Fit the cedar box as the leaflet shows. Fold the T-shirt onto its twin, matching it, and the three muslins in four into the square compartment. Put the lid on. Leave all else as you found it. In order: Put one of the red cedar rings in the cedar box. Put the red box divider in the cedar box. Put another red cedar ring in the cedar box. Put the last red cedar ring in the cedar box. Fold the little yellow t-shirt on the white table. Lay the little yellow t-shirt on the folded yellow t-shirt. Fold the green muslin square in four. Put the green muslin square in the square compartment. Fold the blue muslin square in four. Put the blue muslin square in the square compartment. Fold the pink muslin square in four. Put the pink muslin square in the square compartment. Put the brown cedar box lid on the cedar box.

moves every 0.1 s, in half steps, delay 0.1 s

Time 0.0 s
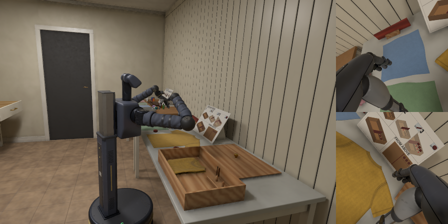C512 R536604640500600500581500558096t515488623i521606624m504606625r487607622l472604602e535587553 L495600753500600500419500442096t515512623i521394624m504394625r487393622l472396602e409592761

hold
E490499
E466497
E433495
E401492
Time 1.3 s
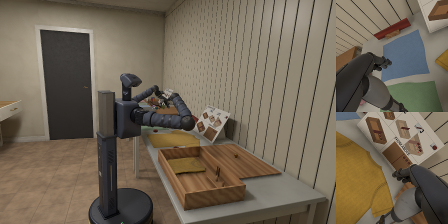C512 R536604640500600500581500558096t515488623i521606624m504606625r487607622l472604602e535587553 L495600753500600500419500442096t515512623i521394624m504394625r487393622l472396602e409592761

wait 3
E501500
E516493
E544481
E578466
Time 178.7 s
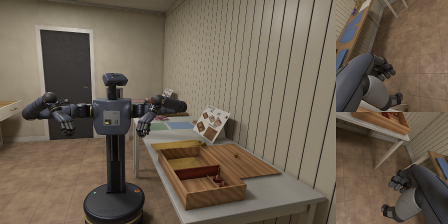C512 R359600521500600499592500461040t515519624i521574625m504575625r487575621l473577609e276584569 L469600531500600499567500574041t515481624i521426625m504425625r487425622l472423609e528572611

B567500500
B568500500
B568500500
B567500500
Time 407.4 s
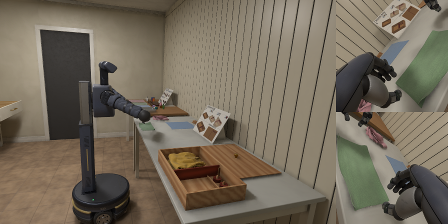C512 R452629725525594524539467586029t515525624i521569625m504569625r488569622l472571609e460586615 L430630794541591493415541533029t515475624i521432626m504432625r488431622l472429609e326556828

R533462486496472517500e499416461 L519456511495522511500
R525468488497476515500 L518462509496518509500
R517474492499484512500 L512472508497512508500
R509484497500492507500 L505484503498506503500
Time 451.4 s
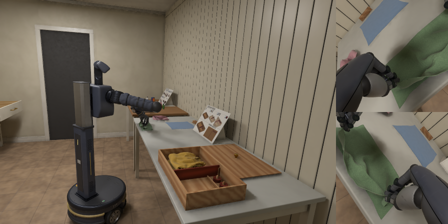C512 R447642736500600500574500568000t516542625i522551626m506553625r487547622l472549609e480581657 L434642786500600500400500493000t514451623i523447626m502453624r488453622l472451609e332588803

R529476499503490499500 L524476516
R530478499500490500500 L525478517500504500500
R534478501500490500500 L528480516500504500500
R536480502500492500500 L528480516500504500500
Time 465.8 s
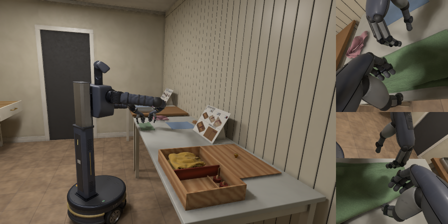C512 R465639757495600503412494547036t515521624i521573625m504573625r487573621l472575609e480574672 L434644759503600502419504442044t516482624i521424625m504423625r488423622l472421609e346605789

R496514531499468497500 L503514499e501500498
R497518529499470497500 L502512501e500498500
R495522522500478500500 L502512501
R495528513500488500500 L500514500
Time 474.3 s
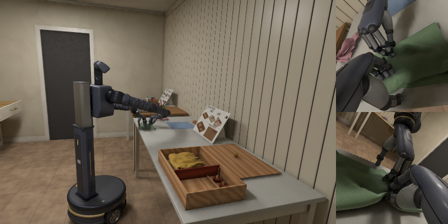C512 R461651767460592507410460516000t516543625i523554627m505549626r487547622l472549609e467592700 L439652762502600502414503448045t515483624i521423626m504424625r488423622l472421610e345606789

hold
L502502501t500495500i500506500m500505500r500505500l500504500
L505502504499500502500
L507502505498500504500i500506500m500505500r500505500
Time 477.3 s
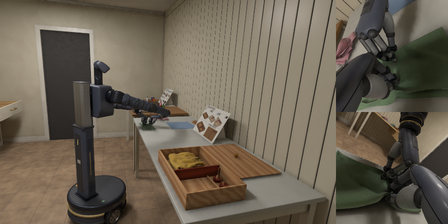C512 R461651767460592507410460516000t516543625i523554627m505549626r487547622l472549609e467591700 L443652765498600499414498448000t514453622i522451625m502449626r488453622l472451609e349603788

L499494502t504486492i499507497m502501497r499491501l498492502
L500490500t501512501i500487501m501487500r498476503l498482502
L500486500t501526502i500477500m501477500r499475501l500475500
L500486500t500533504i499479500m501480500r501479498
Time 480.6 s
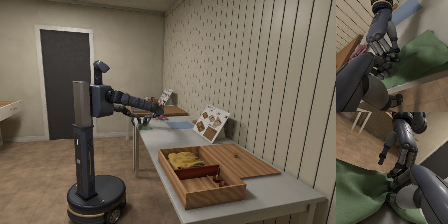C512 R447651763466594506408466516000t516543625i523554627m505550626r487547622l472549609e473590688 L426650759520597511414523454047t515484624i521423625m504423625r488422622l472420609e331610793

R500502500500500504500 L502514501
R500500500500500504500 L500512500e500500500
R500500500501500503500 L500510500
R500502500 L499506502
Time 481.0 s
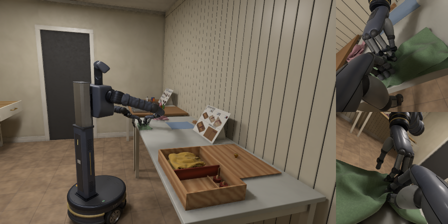C512 R447651763464593506408463516000t516543625i523554627m505550626r487547622l472549609e473590688 L427653759520597511414523454047t515484624i521423625m504423625r488422622l472420609e331610792

L498504499
L496502498
R497500501 L493500497
R496500500 L491500496
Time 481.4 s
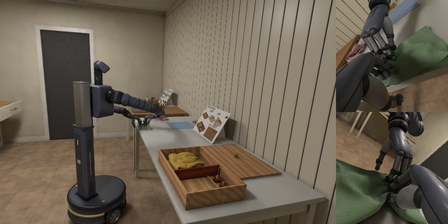C512 R447651763464593507408463516000t516543625i523554627m505550626r487547622l472549609e473590688 L426654759520597511414523454047t515484624i521423625m504422625r488422622l472420609e331610792

R495502502 L489500495
R495502502 L487500495m500501500
R495500502 L486500497
R496500500 L486500497
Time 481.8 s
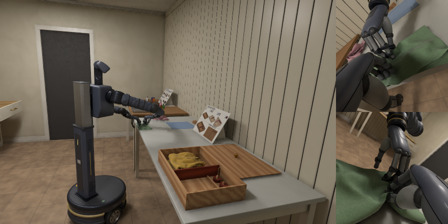C512 R446651764464593507408463516000t516543625i523554627m505550626r487547622l472549609e473591688 L424654758520597511414523454047t515484624i521423625m504422625r488422622l472420609e329611793

R496502500 L489500495
R496502500 L491502496
L493502497
L494500498m500501499
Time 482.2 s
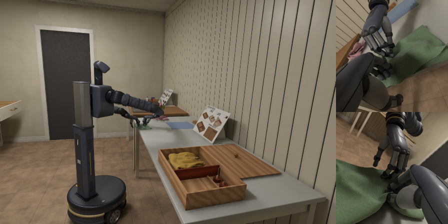C512 R445651764464593507408463516000t516543625i523554627m505550626r487547622l472549609e473591688 L421654757520597511414523454047t515484624i521423625m504422625r488422622l472420609e327611793

hold
hold
R498500499
Lm500500501
L500500500
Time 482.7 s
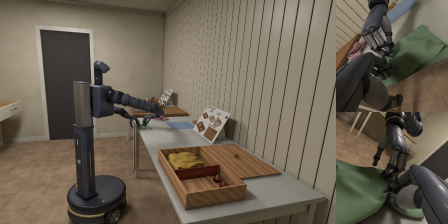C512 R445651764464593507408463516000t516543625i523554627m505550626r487547622l472549609e473591688 L421654757520597511414523454047t515484624i521423625m504423625r488422622l472420609e327611793

L500502500502500494500t500495500i500505500m500504500r500505500l501504500
L502506501509500482500m500505500
L502508501513500473500t500495500i500505500m500505500r500506500l500504500e478520491
L502508501514500471500t500496500i500505500m500505500r500506500l500504500e476520490
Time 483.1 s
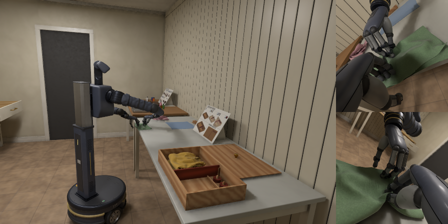C512 R445651764464593507408463516000t516543625i523554627m505550626r487547622l472549609e473591688 L421654757526596514416530455040t515481624i521426625m504426625r488426622l473423609e326613792

L502506501512500477500t500496500i500505500m500505500r500506500l500504500
R500502500 L504502502507500488500i500505500m500505500r500506500l500504500
L506500502t500496500i500505500m500505500r500506500l500505500
L506500502t500496500i500505500m500505500r500506500l500505500
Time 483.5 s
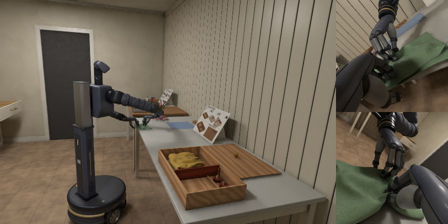C512 R444651764464593507408463516000t516543625i523554627m505550626r487547622l472549609e473591688 L422655758541588522422547458030t515477624i521432625m504431625r488433622l473428609e322617790

L503498503500500500500t500496500i500505500m500505500r500506500l500505500
L504498502t500496500i500506500m500505500r500506500l500505500
L506498502499500502500t500496500i500506500m500505500r500506500l500505500
L505498504497500507500t500496500i500506500m500505500r500506499l500506500
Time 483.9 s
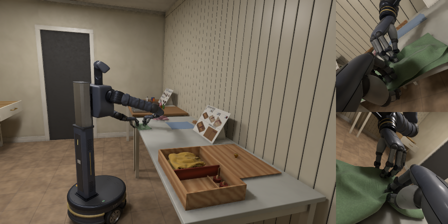C512 R445651764464593507408463516000t516543625i523554627m505550626r487547622l472549609e473591688 L423654758541588522422547459020t515472624i521438626m504437625r488441622l472434609e322616790

L505496504494500510500t500496500i500507500m500505500r500506499l500506500
L506496502492500514500t500495500i500507499m500505500r500506500l500506500
L506496502491500516500t500495500i500508499m500506500l500506500
L504498502493500512500t500495500i500507499m500506500r500505500l500506500
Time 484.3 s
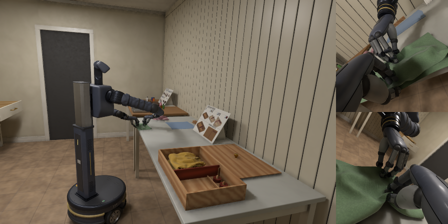C512 R445651764464593507408463516000t516543625i523554627m505550626r487547622l472549609e473591688 L425653759534592518418538457008t515466624i521445626m504443626r488449622l472442610e326613792

L504500502496500509500t500495500i500506499m500506499l500506500
Lt500495500i500506498m500507499l501506500
Lt500494499m500506499
Lt500494499i499502499m500506499
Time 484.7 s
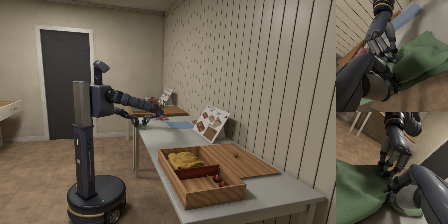C512 R445651764464593507408463516000t516543625i523554627m505550626r487547622l472549609e473591688 L425652759529595516416533456000t515464625i522450626m504448626r488453622l472450610e327612792

Lt501484495i498508497m501504498
Lt503471488i498515494m501507496
Lt505460478i497523489m501511493
hold
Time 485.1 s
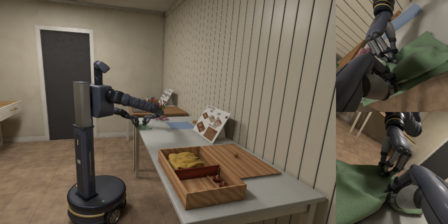C512 R444651764464593507408463516000t516543625i523554627m505550626r487547622l472549609e473591688 L425653759529595516416533456000t514462625i519450626m504450626r488453622l473451610e327612792

hold
Lt506463480m503509495
hold
hold
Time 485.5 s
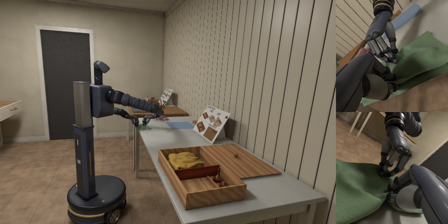C512 R444651764464593507408463516000t516543625i523554627m505550626r487547622l472549609e473591688 L425653759529595516416533456000t513459624i522450626m502450625r488453622l473451610e327612792

Lm502510495
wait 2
R502498501 L500498500
R504494502499500497500 L500492500499498502500
R506490502499502493500 L502486501497496503500e511490505
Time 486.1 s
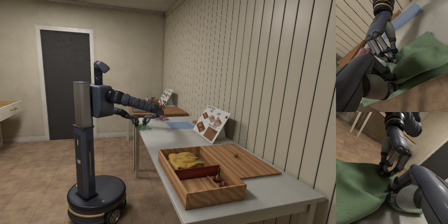C512 R445651764464593506408463516000t516543625i523554627m505550626r487547622l472549609e473591688 L425652759528595515416532456000t514459624i522450626m503450625r488453622l473451610e327612792

R506486502499502491500 L502482501497496503500
R506484502499500491500 L502480501498496504500m502511495
R506486502499500491500 L502480501498496504500
R506488502499500493500 L501484498498496504500t507463480m502511494
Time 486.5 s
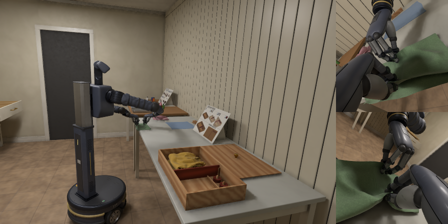C512 R446648764471595506406470517000t516543625i523555627m505550626r487547622l472549609e474587687 L425648759525596514417529452000t514459624i522450626m502450626r488453622l473451610e330610793

R506490502500500496500 L501490498i496523488m503511494
R504496502499500497500t504538478 L500494500
L498498499t506464480
hold
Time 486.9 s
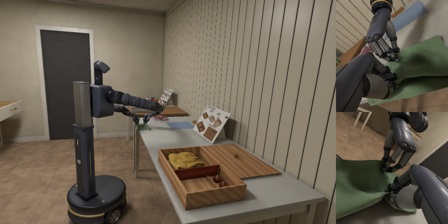C512 R447646764473596505405472517000t516543625i523555627m505550626r487547622l472549609e474586687 L426646759524596514417528451000t514457624i522449626m504450626r488453621l473451610e331610793

Lm501512493
hold
hold
hold
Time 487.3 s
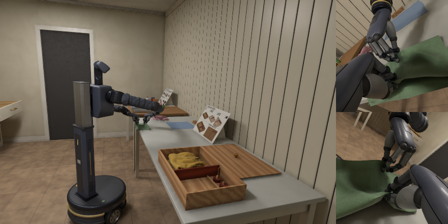C512 R447646764473596505405472517000t516543625i523555627m505550626r487547622l472549609e474586687 L426646759524596514417528451000t514457624i522449626m502450626r488453621l473451610e331610793

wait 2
R500502500 L496504498501502498500
R500506500501500503500 L494508498502504496500
R498508499502500505500 L493510497503506493500
R498510499502500505500 L491514496505510489500
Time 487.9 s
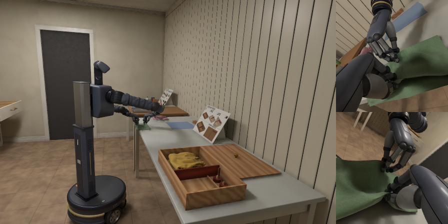C512 R446648764471595505406470516000t516543625i523555627m505550626r487547622l472549609e474587687 L425648759527595515417531454000t514457624i522449626m502450625r488453621l473451610e329611793

R498512499502500505500e497504501 L490516498505512489500
R498512499502502505500 L490516498506510490500
R499508502500502504500 L493512497506508492500
R500506500500500504500 L495508496502508494500
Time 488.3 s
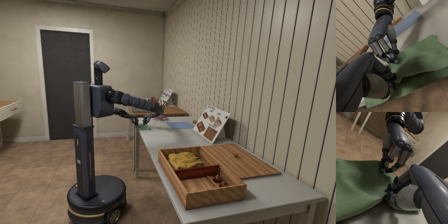C512 R446650764468594506407467517000t516543625i523555627m505550626r487547622l472549609e474588688 L424650759535592517417539461000t514457624i522449626m502451625r488453621l473451610e324612793

R500504500
L496504498m503511494
hold
hold
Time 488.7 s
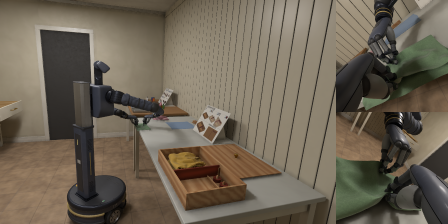C512 R446650764466594506408465516000t516543625i523555627m505550626r487547622l472549609e473589688 L424651758537591516416540463000t514457624i522449626m502451625r488453621l473451610e323612793

hold
L496502498t505469483i496521490m503509495r499498501l499498500
L494502498t503488494i498503498m502498499r498486503l497488501
L493504497500500500500t501515501i500483501m501480501r499477502l498475501
L493504497t501527501i500478500m501475500r500474499l500474500
L493504497t500531501i499480499m502477499r501481499l502483499
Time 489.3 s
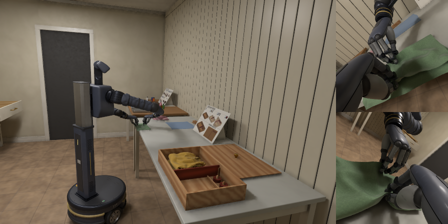C512 R446650764466594506408465516000t516543625i523555627m505550626r487547622l472549609e473589688 L423651758537591517416541463000t515457623i522443627m503444625r486441624l470439611e322613793

L494502498t500518500i499486498m501488499r501490498l502492499e499496502
L494502498t500505500i499494499m500496500l501496499
L494502498
L494504498
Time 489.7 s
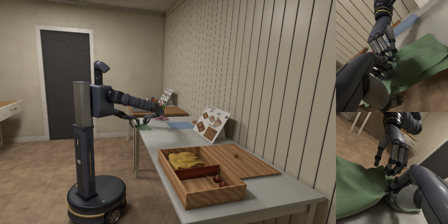C512 R446650764466594506408466516000t516543625i523555627m505550626r487547622l472549609e473589688 L422652758537591516416541463048t515485624i521422625m504422625r487422622l472421610e321612793

L494502498501500498500
L494504498502500494500
L494506498504500491500
L494506498505500487500
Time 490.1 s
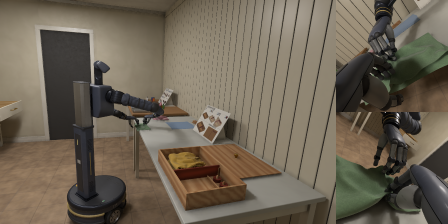C512 R446650764466594506408466516000t516543625i523555627m505550626r487547622l472549609e473589688 L420653757540590518418543463047t515484625i521422625m504422625r487422621l472420609e319614793

L494508498505500487500
L494508498505500487500
L494508498507500488500
L496508498509500482500
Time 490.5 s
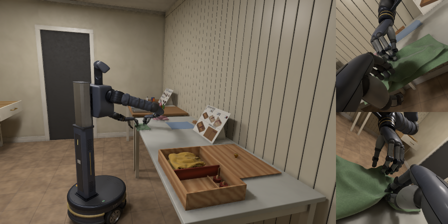C512 R446650764466594506408466516000t516543625i523555627m505550626r487547622l472549609e473589688 L420654757547586521422552465047t515484625i521422625m504422625r487422621l472420609e316617791

L501508498510500476500e486518486
L504508502511500474500
L507506503511500472500
L510508502511500474500
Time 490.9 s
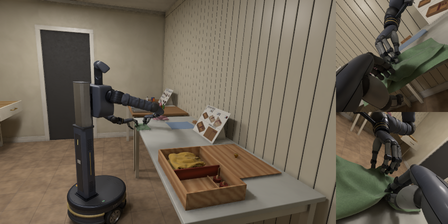C512 R446650764466594506408466516000t516543625i523555627m505550626r487547622l472549609e473589688 L421655757562573528433568470047t515484625i521422625m504422625r487422621l472420609e312622787

L514508503509500478500
L517506505506500485500
L520502504
L517500505501500498500
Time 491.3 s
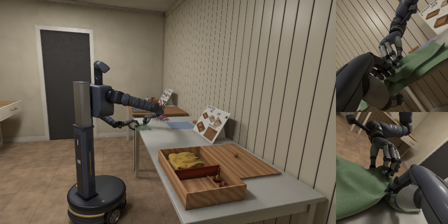C512 R446650764466594506408466516000t516543625i523555627m505550626r487547622l472549609e473589688 L424656758572562532444579475047t515484625i521422625m504422625r487422621l472420609e313625784

L514500503
hold
hold
L499498502
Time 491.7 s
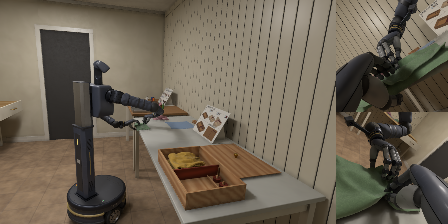C512 R446650764466594506408466516000t516543625i523555627m505550626r487547622l472549609e473589688 L427656759572561532444579475047t515484625i521422625m504422625r487422621l472420609e315625783

hold
hold
hold
L502502501
L506502502
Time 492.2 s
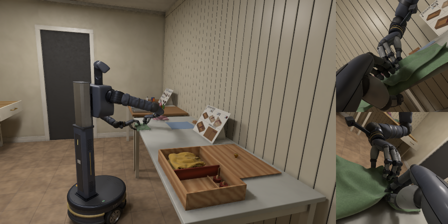C512 R446650764466594506408466516000t516543625i523555627m505550626r487547622l472549609e473589688 L427656759572562532444579475047t515484625i521422625m504422625r487422621l472420609e315625784

hold
L504500500
hold
L500500500
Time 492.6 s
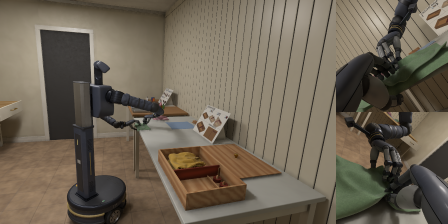C512 R446650764466594506408466516000t516543625i523555627m505550626r487547622l472549609e473589688 L428656759572562532444579475047t515484625i521422625m504422625r487422621l472420609e315625783

hold
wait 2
L496498500t500493500i500505500m500505500r500505500l500505500
L494496500
L494494500499500502500t500494500i500505500m500505500r500505500l500505500
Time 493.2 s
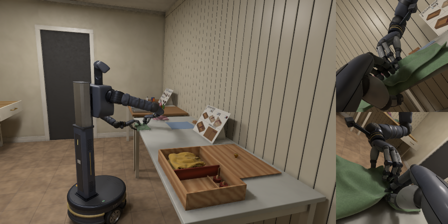C512 R446650764466594506408466516000t516543625i523555627m505550626r487547622l472549609e473589688 L427656759572562532444579475041t515481625i521425625m504425625r487424621l472423609e315625783

L496494498498500504500t500495500i500505500m500505500r500505500l500505500e503492508
L498494499498500504500t500496500m500505500r500505500l500505500
L499496497498500506500t500496500i500504500m500505500r500505500l500505500
L498496499497500507500t500495500i500504500m500505500r500505500l500505500
